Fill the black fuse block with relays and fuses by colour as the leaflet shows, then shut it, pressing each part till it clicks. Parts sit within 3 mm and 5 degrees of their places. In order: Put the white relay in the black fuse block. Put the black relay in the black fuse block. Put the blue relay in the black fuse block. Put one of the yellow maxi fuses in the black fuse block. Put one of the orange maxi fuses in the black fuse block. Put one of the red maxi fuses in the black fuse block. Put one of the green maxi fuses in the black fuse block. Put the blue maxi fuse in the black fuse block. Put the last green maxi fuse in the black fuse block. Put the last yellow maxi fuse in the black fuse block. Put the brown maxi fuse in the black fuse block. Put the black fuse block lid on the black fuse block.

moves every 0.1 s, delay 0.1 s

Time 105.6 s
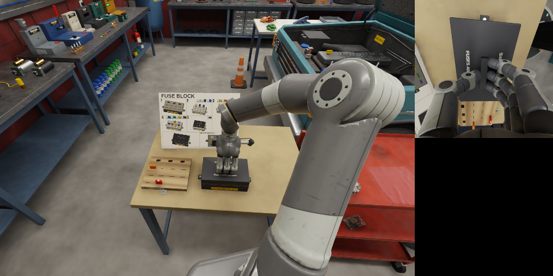C544 R520671382499600494495494400010t500482675i530516677m500515678r470515678e558543317

R500513499
R499513499
hold
R499509499
R499505499
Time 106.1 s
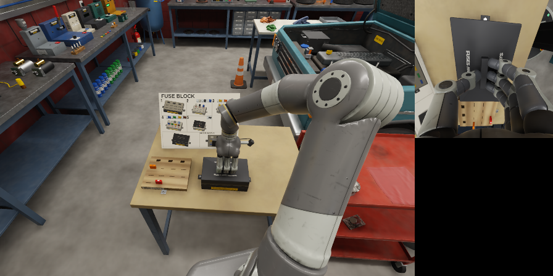C544 R520672383499600494495494400010t500483675i530516677m500516678r470515678e558543318

R499501499
R499498499
R499497499
R499496499
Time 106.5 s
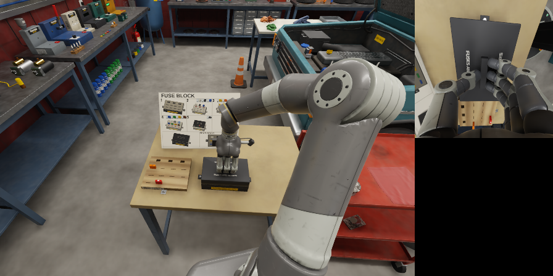C544 R520671382499600494495493400010t500482675i530516677m500516678r470515678e558543316

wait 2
R499498500t500512495i500494498m500494498r500493497
R499499500t500501500i500501500m500499500r500499500
Rt500498500i500502500m500502500r500502500
R499497500t500497500i500503500m500503500r500503500
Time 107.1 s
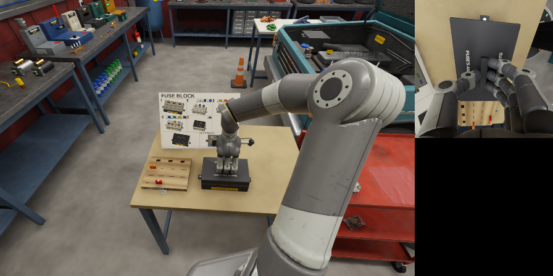C544 R520671382499600493495493400011t500481676i530517678m500516678r470515679e558543316

R499488499t500497500i500503500m500504500r500504500
R500477499t500493500i500508500m500508500r500509500
R501470497t500485500i500515500m500515500r500516500
R500468494t500480499i500519500m500518499r500518499
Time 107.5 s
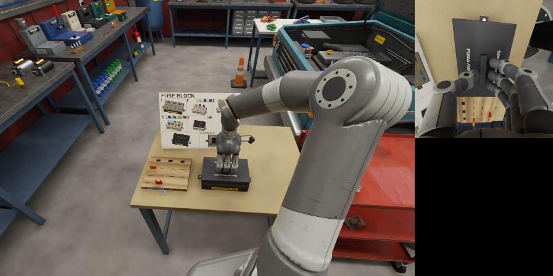C544 R520666382499600494495494400020t500477676i530521678m500521678r470520679e557540313

R499468489i500515500m500516499r500516499
R499469484t500490500m500510500e493486473
R499471482t500496500e502490474
R499474484e508494479
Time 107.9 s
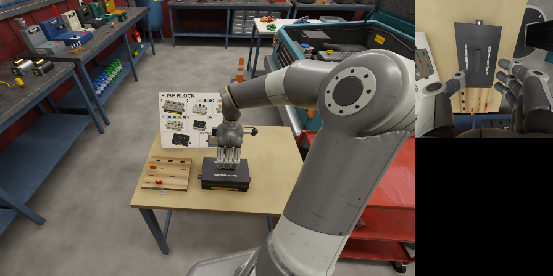C544 R520651377499600494495494400057t500459676i530539678m500539678r470539678e554534302

R500480488e509497485
R500490494e506500494
Re503501500
hold
